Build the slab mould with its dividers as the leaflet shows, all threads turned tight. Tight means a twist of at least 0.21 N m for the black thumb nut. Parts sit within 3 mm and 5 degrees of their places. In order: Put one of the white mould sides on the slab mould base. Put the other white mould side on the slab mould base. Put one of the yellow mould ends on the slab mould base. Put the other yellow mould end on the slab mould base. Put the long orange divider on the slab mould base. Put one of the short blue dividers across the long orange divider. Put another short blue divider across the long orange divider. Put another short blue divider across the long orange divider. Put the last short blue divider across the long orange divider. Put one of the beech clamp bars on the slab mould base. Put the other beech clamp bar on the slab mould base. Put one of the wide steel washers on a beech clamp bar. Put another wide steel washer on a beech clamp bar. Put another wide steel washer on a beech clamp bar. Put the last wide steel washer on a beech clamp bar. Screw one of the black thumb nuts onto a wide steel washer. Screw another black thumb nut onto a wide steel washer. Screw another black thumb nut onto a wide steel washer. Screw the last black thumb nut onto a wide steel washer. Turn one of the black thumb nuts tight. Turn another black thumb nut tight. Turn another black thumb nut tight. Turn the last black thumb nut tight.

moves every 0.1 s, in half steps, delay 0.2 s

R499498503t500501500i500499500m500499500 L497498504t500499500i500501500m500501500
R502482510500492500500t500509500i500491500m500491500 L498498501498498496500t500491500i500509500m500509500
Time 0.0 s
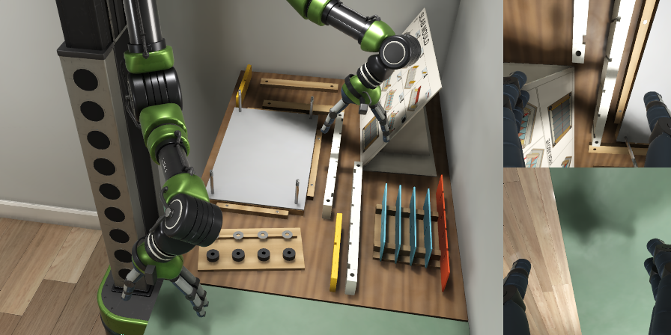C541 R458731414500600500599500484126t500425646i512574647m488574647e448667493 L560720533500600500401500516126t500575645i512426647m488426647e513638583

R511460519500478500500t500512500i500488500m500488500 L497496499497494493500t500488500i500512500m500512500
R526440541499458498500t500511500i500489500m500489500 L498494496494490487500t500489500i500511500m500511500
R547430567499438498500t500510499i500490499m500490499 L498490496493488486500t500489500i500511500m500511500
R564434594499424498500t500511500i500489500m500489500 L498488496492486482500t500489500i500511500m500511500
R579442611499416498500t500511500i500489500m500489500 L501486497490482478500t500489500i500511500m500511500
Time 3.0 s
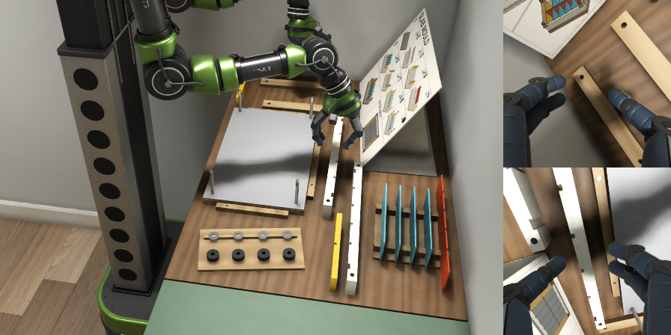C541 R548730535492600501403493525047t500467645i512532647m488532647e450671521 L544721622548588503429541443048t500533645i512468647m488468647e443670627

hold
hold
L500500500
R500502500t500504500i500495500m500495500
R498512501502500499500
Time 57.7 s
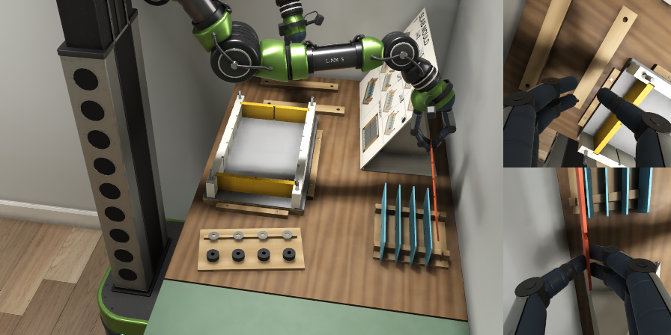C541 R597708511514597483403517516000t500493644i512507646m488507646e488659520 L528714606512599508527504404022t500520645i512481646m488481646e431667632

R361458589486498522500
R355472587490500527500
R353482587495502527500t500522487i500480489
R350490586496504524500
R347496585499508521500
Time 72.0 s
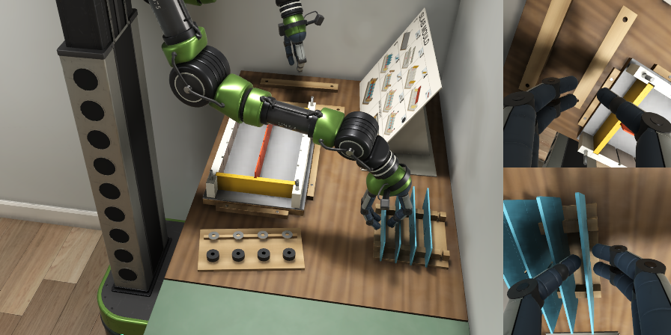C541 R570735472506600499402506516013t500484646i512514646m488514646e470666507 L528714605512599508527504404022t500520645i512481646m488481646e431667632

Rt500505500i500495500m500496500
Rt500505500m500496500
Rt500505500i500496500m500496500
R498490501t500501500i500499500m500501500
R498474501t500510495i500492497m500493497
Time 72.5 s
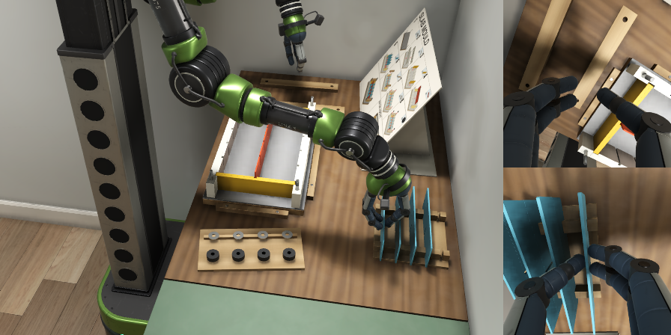C541 R570735472506600499402506517001t500491646i512509647m488509646e470666507 L528714605512599508527504404022t500520645i512481646m488481646e431667632

R495452504500496500500t500519488i500485492m500485492
R491428509500490500500t500526483i500479488m500479489
R474416525501476502500t500524485
R452414549500458504500i500480490
R427426576501442506500
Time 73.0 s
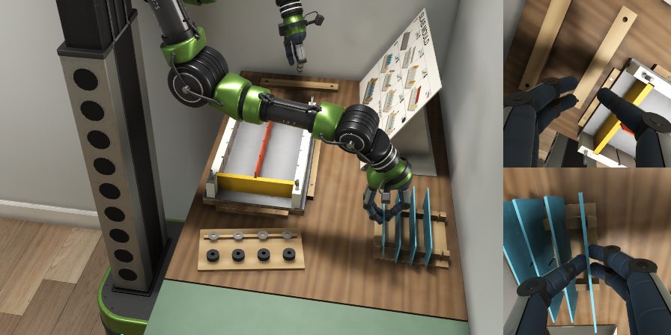C541 R569728472506600499401506514000t500494644i512508646m488508646e468667508 L528714605512599508527504404022t500520645i512481646m488481646e431667632

R412438596501430506500
R402452608499426507500
R398464612499424507500
R395474615499426507500
R393480616499426507500
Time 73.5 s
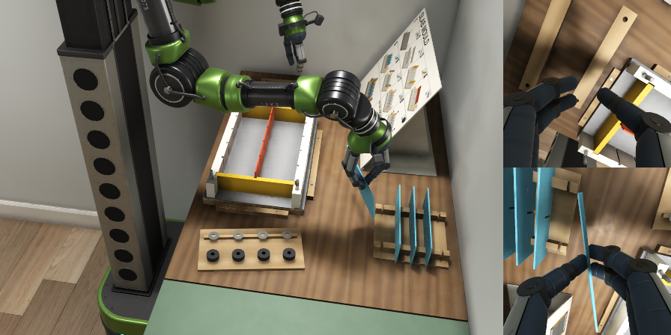C541 R557715486503600500402503478000t500494644i512508646m488508646e457670512 L527714605512599508527504404022t500520645i512481646m488481646e431667632

R391486617497426508500
R391492617496424506500
R391496617496424506500
R393500616496424506500
R397506610496426506500
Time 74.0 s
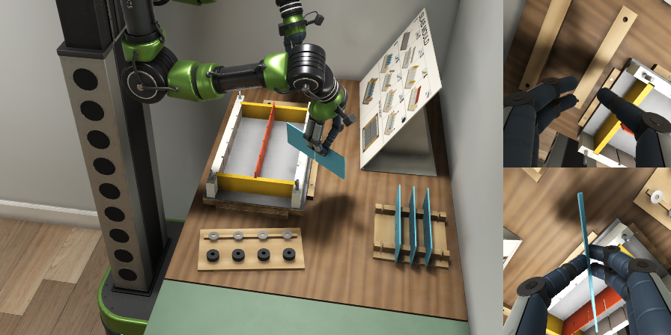C541 R536711509499600497426497433000t500494644i512508646m488508646e441671519 L528714606512599508527504404022t500520645i512481646m488481646e431667632

R404512602496428506500
R419518586495436504500t500522487i500480489m500479489
R437522567495446504500
R457520545496460502500
R476514524
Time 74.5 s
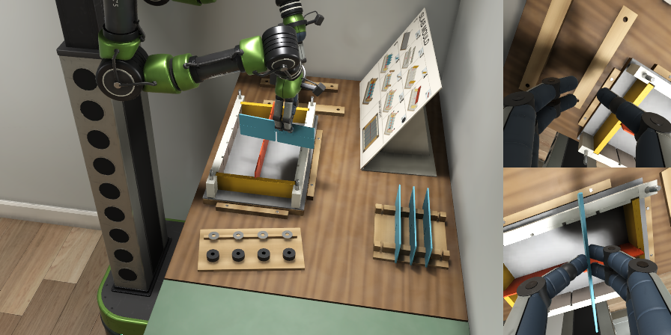C541 R516712530498600492467492406000t500494644i512508646m488508646e427670519 L527714606512599508527504404022t500520645i512481646m488481646e431667632

hold
R496502502503496501500
hold
R497500499
R498500501
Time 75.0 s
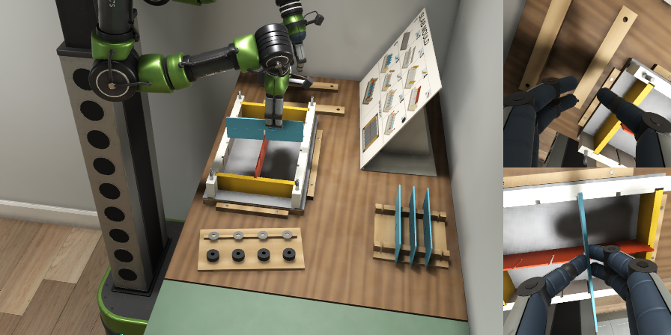C541 R511715536499600491484491402000t500494644i512508646m488508646e424670518 L527714606512599508527504404022t500520645i512481646m488481646e431667632

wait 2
R497500504498504501500
R497502504498506501500
R497508504
R496514502499504498500
R497518499
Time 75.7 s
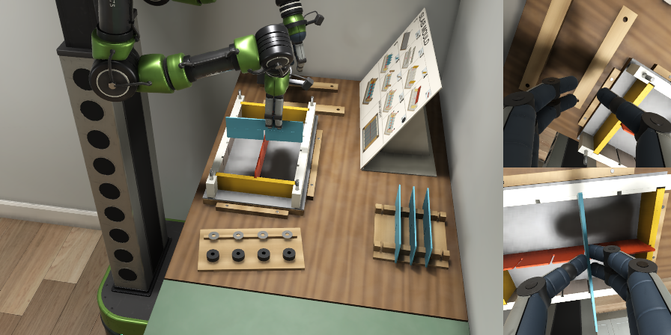C541 R511715536498600491484491402000t500494644i512508646m488508646e424670518 L527714606512599508527504404022t500520645i512481646m488481646e431667632

R497518499498500496500
R497518499
R498518501
R496514500
R494510501
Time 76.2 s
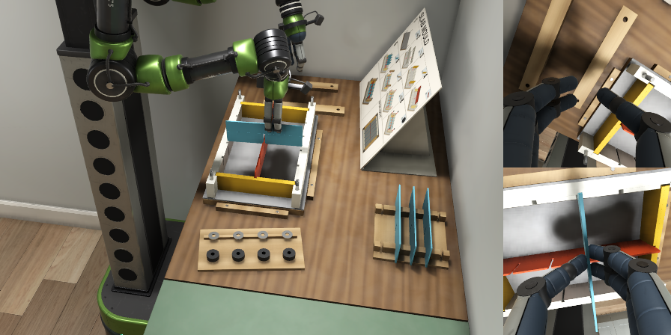C541 R511719536500600490482490402000t500494644i512508646m488508646e422670517 L527714606512599508527504404022t500520645i512481646m488481646e431667632

R494510501
R496514502
R500522500502500504500
R504528500502500508500
R504536498
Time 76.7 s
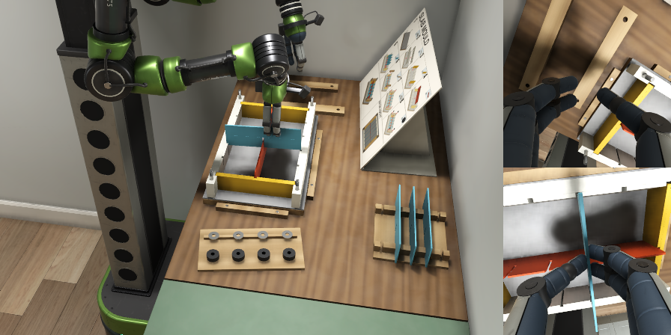C541 R510721536500599490482490402000t500494644i512508646m488508646e421669517 L527714606512599508527504404022t500520645i512481646m488481646e431667632

R504540498501500506500t500521488i500479489
R500544500
R500542500
R498530501
hold
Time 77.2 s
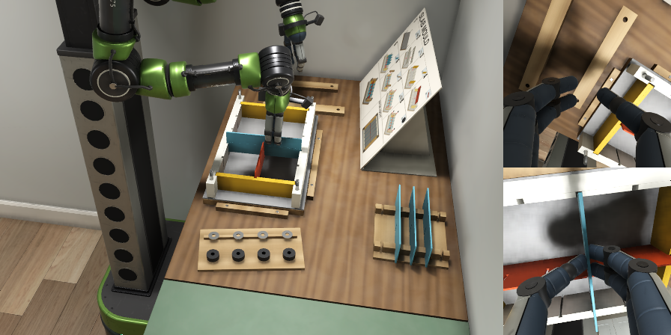C541 R511729536496599491483490402000t500494644i512507646m488508646e424670518 L528714606512599508527504404022t500520645i512481646m488481646e431667632

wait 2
Rt500516492i500484492m500483492
Rt500506498i500494498m500494498
Rt500499500i500501500m500501500
Rt500498500i500502500m500502500
Rt500497500i500503500m500503500
Rt500496500i500504500m500504500
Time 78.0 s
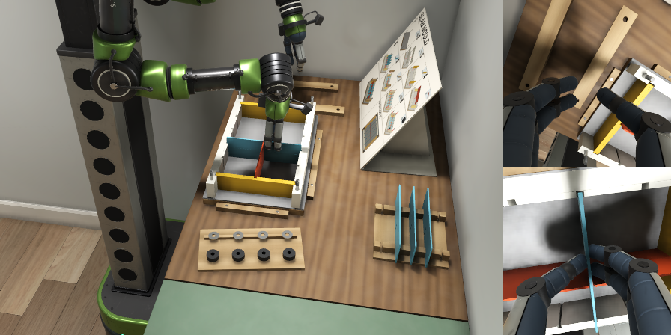C541 R511732536496599491483490402000t500492645i512509646m488510646e424670518 L527714606512599508527504404022t500520645i512481646m488481646e431667632

hold
Rt500496500m500502500
Rt500497500m500501500
Rt500497500i500501500m500501500
Ri500501500
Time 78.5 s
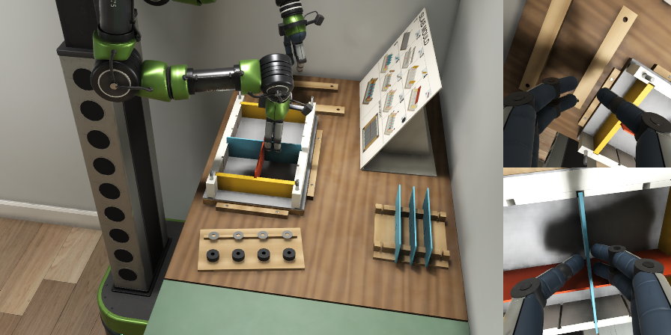C541 R511733536496599491483490402008t500488645i512513646m488513646e424670518 L527714606512599508527504404022t500520645i512481646m488481646e431668632

hold
R500496500t500499501
R500478500
R501458497500502500500
R508442489502512499500
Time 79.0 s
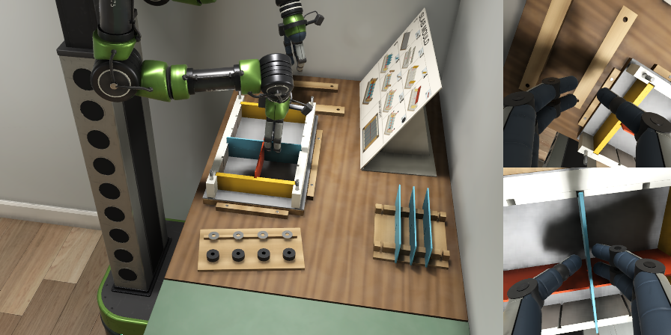C541 R511732536496599491483490402012t500485645i512514646m488514646e424670518 L527714606512599508527504404022t500520645i512481646m488481646e431667632

R521438475502524499500
R549448448504542498500
R574464423505558497500
R596478404505568496500
R607488393505572496500
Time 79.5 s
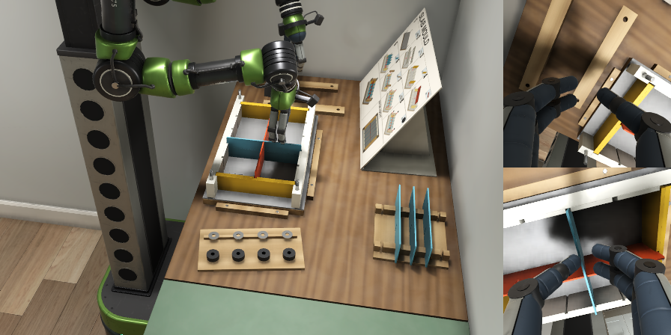C541 R516722531495600493469492405012t500485646i512514646m488514646e426670519 L527714606512599508527504404022t500520645i512481646m488481646e431667632

R609494389504570494500
R610498387504570494500
R609502387503570492500
R609504387501570493500
R609506387500570491500
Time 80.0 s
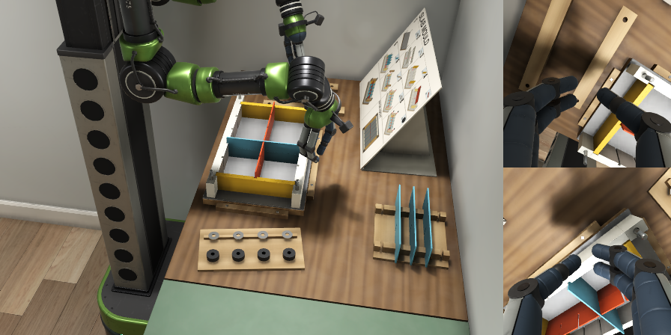C541 R539720508496600500425497434012t500485646i512514646m488514646e445671518 L528714606512599508527504404022t500520645i512481646m488481646e431667632

R611506388500570491500
R609510389500570491500
R608512392498570492500
R602516397498568492500
R595518405497564493500
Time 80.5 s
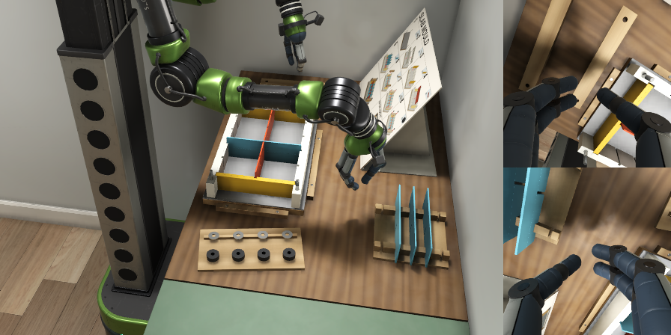C541 R559722488501600502404501473012t500485646i512514646m488514646e459669512 L528714606512599508527504404022t500520645i512481646m488481646e431667632

R577522424497558493500
R558524444497548493500
R534518469497532495500
hold
hold
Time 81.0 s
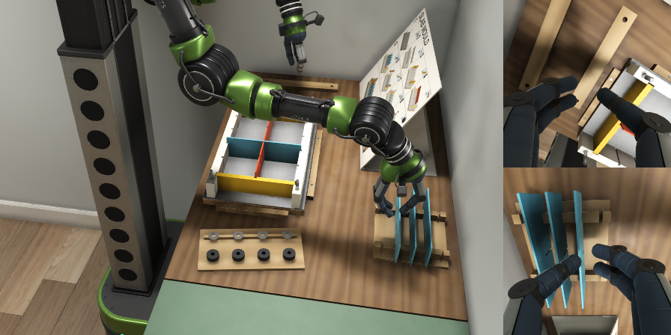C541 R576726471505600500401505513012t500485646i512514646m488514646e475664505 L528714605512599508527504404022t500520645i512481646m488481646e431667632

hold
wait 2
R498500501
hold
R498502501
hold
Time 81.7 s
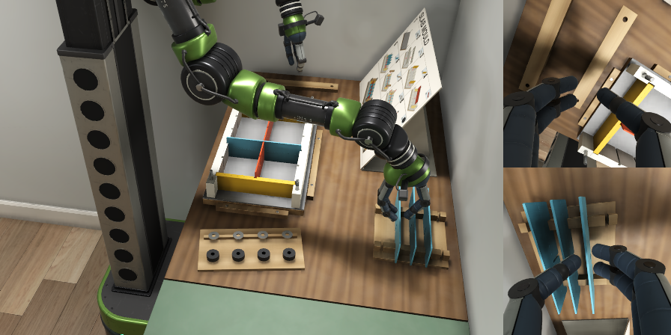C541 R577727470506600499402506518012t500485646i512514646m488514646e476663505 L528714605512599508527504404022t500520645i512481646m488481646e431667632

hold
hold
R498516501
R497532504
R497544504
R499542503
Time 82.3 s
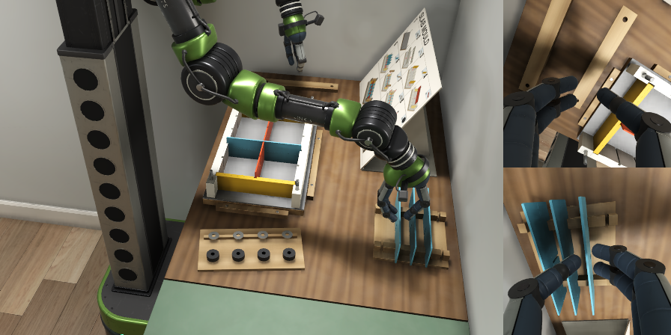C541 R577729470506600499402506518012t500485646i512514646m488514646e477663505 L527714605512599508527504404022t500520645i512481646m488481646e431667632

R499530503497500499500
R498516501
hold
hold
hold
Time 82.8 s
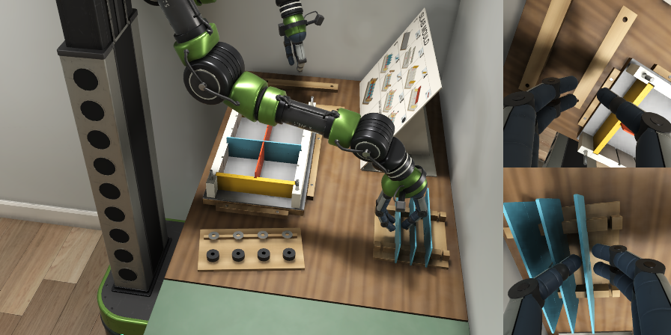C541 R577735470506600498402506518012t500485646i512514646m488514646e478662505 L528714605512599508527504404022t500520645i512481646m488481646e431667632

hold
hold
R498496501
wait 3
Rt500505500i500496500m500496500
hold
Rt500506500i500495500m500496500
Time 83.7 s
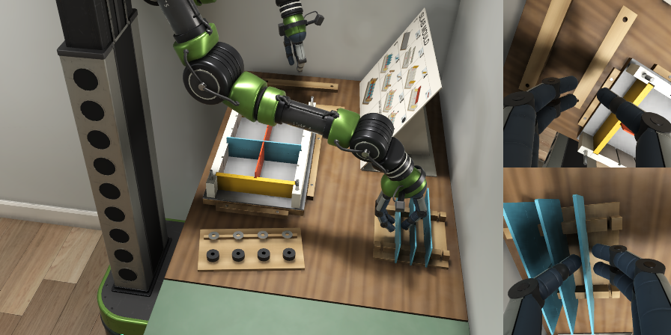C541 R577735470506600498402506518012t500485646i512514646m488514646e477662505 L528714605512599508527504404022t500520645i512481646m488481646e431667632

Rt500506500i500495500m500495500
Rt500506500i500495500
Rt500502500i500495500m500495500
Rt500506497i500496498m500497498
Rt500516491i500489494m500489494
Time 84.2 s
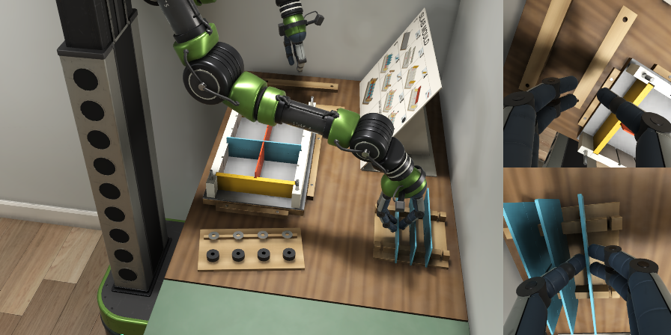C541 R577735470506600498402506518000t500491646i512509647m488509647e477662505 L528714605512599508527504404022t500520645i512481646m488481646e431667632

Rt500525484i500482490m500483490
Rt500526484i500480489m500480490
R498494501t500524485
R499480503
R499464503500498500500
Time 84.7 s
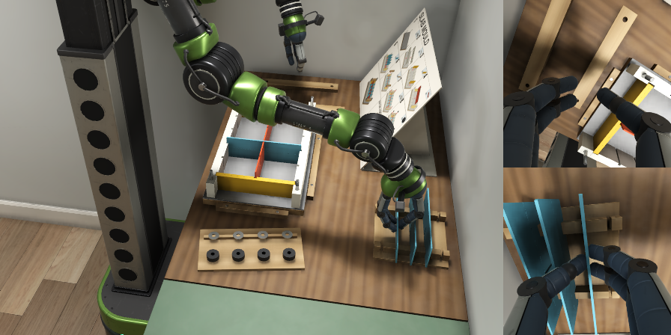C541 R577735470506600498402506518000t500494644i512508646m488508646e477662505 L528714605512599508527504404022t500520645i512481646m488481646e431667632

R494440507500492500500
R485424516501484502500
R466418540502470504500
R444422568500456504500
R423434596501444506500
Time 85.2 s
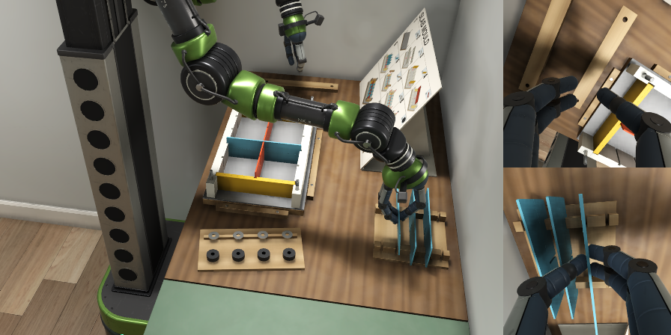C541 R577726472506600498401506513000t500494644i512508646m488508646e474664506 L528714605512599508527504404022t500520645i512481646m488481646e431667632

R409446613501436506500
R403460623499434507500
R400470626499434507500
R400478626499434507500
R398482627499434507500
